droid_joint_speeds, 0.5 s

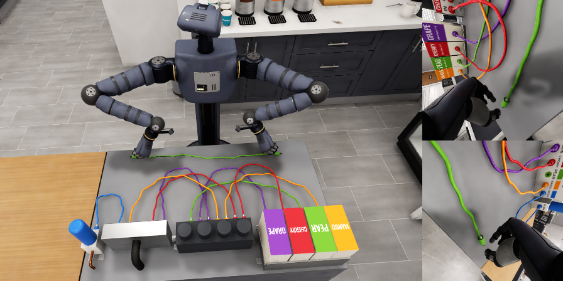R joints 93 65 -125 137 44 -100 56, 329 -371 917, -34 -70 -63, 89 -2 -46, 6, tips 15 32 124, 15 62 125, 6 44 74, -10 40 66, -22 39 59. L joints 95 52 -130 140 38 -102 72, 354 321 916, -17 71 -68, -96 5 28, 7, tips 15 -31 124, 16 -62 125, 7 -43 74, -10 -41 65, -22 -40 59. Torso joints 722. Base. Camera 1167 -15 2052, -62 2 -79, 5 100 -2

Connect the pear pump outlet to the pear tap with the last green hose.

[-0.07, 0.02, -0.06, 0.08, -0.28, -0.04, 0.19, 0.94, 0.000, 0.000, 0.000, 0.000, 0.000, 0.000, 0.000, 0.000, 0.000, 0.000, 0.000, 0.000, 0.000, 0.000, 0.000, -0.10, -0.02, -0.09, 0.07, -0.32, -0.14, 0.23, 0.93, 0.000, 0.000, 0.000, 0.000, 0.000, 0.000, 0.000, 0.000, 0.000, 0.000, 0.000, 0.000, 0.000, 0.000, 0.000, 0.000, 0.000, 0.000, 0.000]
